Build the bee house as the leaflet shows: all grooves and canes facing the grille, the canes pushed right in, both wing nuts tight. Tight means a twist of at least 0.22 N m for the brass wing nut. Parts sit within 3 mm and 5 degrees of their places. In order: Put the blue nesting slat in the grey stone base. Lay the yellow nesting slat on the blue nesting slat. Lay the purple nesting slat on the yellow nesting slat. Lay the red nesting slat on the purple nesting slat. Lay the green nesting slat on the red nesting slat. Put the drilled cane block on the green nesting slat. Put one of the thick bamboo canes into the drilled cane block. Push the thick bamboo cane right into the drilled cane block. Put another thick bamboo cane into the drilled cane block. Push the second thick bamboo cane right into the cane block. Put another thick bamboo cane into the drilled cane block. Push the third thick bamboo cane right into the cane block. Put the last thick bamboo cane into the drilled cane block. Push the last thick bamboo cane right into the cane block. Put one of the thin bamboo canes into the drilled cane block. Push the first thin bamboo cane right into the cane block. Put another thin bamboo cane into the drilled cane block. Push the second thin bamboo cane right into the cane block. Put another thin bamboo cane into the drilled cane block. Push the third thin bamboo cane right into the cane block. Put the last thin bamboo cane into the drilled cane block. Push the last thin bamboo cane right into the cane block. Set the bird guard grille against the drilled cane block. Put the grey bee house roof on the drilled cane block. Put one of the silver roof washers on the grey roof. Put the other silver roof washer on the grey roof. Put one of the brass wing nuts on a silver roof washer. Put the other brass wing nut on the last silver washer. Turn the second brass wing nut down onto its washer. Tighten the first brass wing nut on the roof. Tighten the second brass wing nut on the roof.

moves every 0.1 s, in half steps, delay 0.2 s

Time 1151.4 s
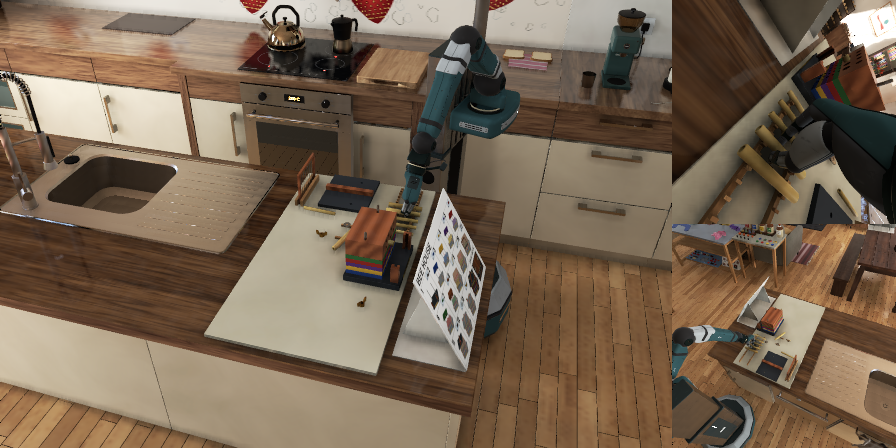C536 R554795671485597519470514405004t515532624i516559625m506543573e602675739

Rm500500497
Rm500500497
hold
R500490500m500500497
R500474498
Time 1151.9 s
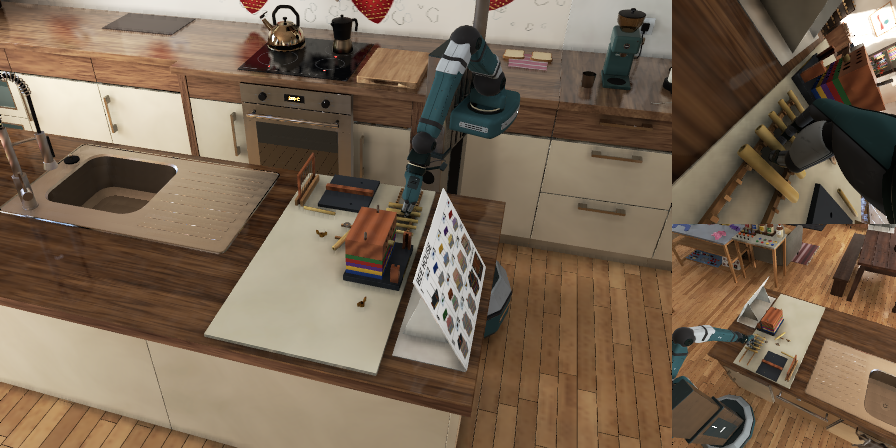C536 R554795671485597519470514405003t516533624i516559626m507544568e602675739

R501450490496500501500m500500497
R501428480492500503500
R502412472489500505500
R503406466487500506500m500501499
R501406460485500506500
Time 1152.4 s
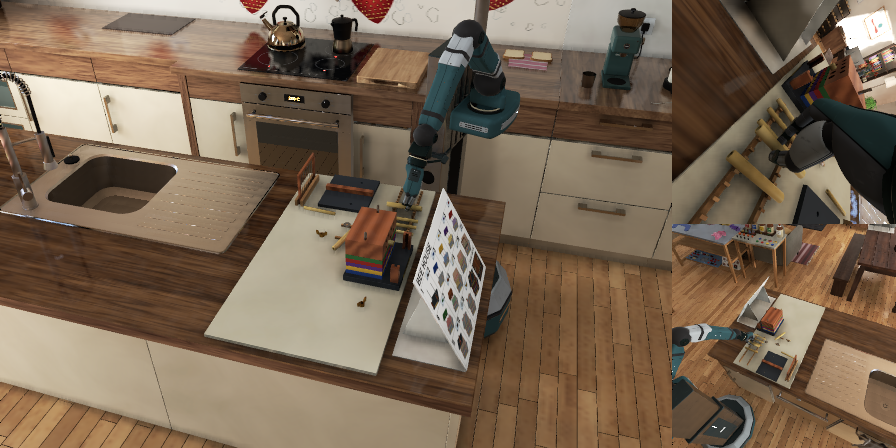C536 R554786669484597516470511405004t516533624i516559626m507544564e605670742

R502410452483498508500
R502424438476498511500
R504442424470500512500
R504464410464500511500
R505482402460498513500
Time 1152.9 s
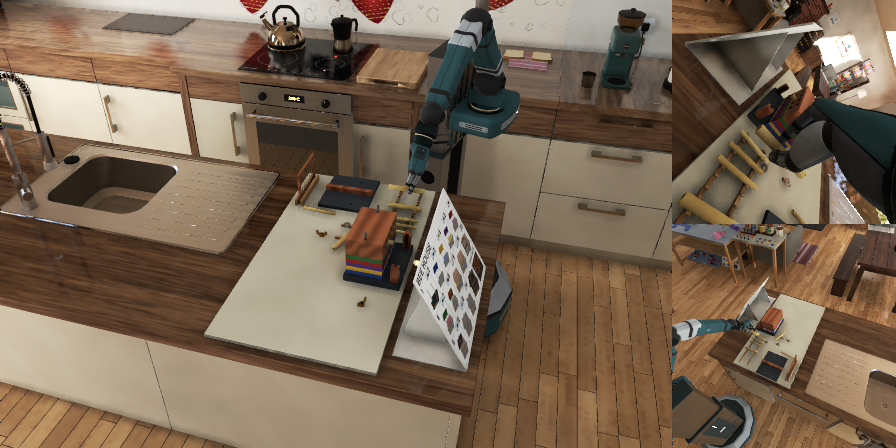C536 R554762656477597500471493405004t516533624i516559626m507545563e611664747

R505496400458498512500
R505506402458498511500
R503514402458498511500
R503520400456498510500
R503534406460496509500
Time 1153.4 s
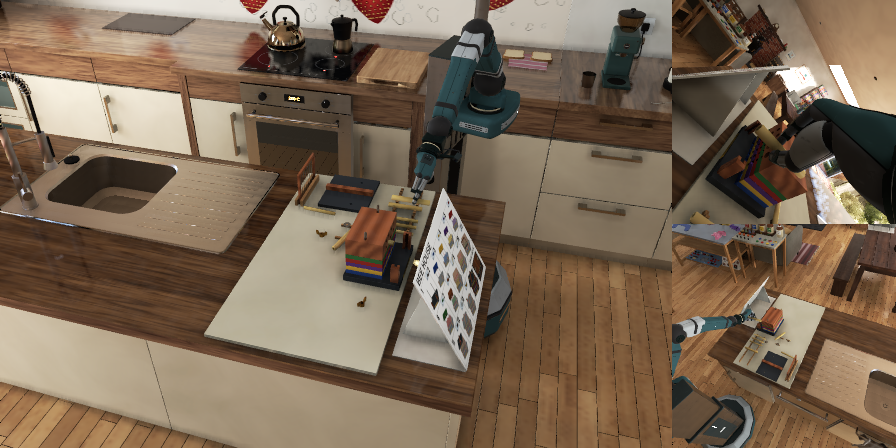C536 R554756632468590471474462412004t516533624i516559626m507545563e610671737

R502544411465496507500
R494548427477498505500
R488548440488498502500
R485546448
R484544453
